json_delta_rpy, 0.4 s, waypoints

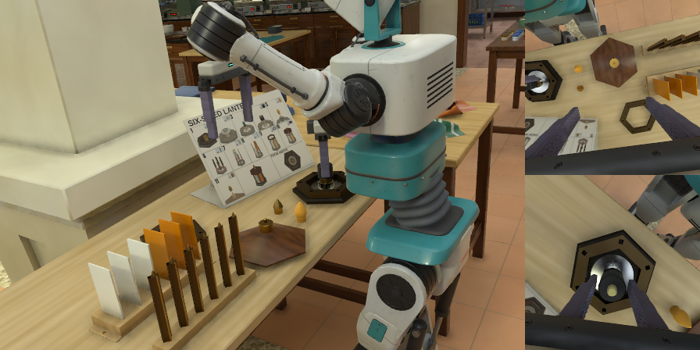R 320 -111 898, -1 0 -100, -53 85 0, 59. L 380 223 1140, 0 0 -100, 0 100 0, 128. Base. Camera -447 1132 1502, 59 -71 -38, -80 -59 -11

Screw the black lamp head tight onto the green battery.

{"right": {"position": {"x": 0.1, "y": -0.1, "z": 0.1}, "rotation": {"roll": 0.0, "pitch": 0.0, "yaw": 0.1}, "grip": 0.28}, "left": {"position": {"x": 0.0, "y": -0.1, "z": 0.1}}}
